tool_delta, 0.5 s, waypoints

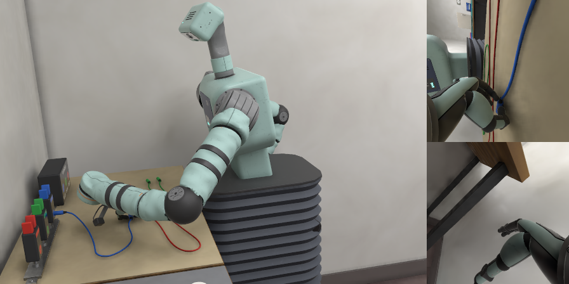R -44 735 1749, -36 91 21, -79 -42 44, 81, tips 13 -10 103, 18 89 104, 3 90 105. L -277 554 1243, -19 78 59, -95 0 -30, 7, tips 14 -26 91, 15 -53 92, 5 -36 62. Base. Camera 1358, -1 26 97, 100 5 0

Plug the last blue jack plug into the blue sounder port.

R500500500t500500500i500500500m500500500 L501500503500500500494t500498500i501507500m500499500 B500500500
